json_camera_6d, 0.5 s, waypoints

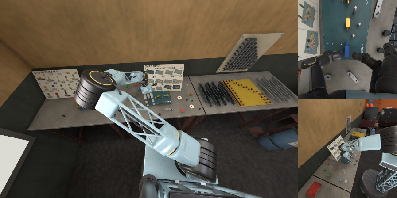R 11 -32 1012, 26 54 80, 9 81 -57, 26, tips 0 -26 158, 30 110 168, 0 23 160, -30 108 169. Base. Camera 1771, 0 -56 -83
{"arm": {"position": [0.011, -0.032, 1.012], "rotation": [0.961, -0.224, -0.162, 0.093, 0.813, -0.574], "gripper": 0.026, "thumb": [0.000, -0.026, 0.158], "index": [0.030, 0.110, 0.168], "middle": [0.000, 0.023, 0.160], "ring": [-0.030, 0.108, 0.169]}, "base": [0.000, 0.000, 0.000]}

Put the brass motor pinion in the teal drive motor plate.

{"arm": {"position": [0.196, -0.063, 1.027], "rotation": [0.978, -0.199, -0.068, 0.120, 0.791, -0.601], "gripper": 0.033, "thumb": [0.000, -0.030, 0.158], "index": [0.030, 0.124, 0.157], "middle": [0.000, 0.026, 0.160], "ring": [-0.030, 0.124, 0.158]}, "base": [0.000, 0.000, 0.000]}
